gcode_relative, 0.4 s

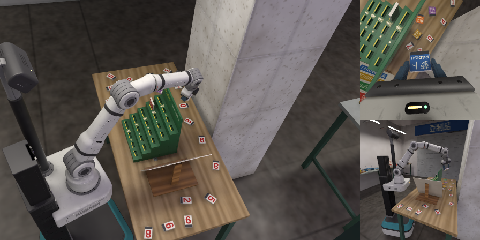R 709 75 339, 19 31 -93, 87 38 31, 57. Base. Camera -121 -819 1572, 43 48 -77, 82 -56 11

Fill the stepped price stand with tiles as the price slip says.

G91 G1 X-67.9 Y59.7 Z42.2 A-16.5 B-10.7 C5.3 S47.2
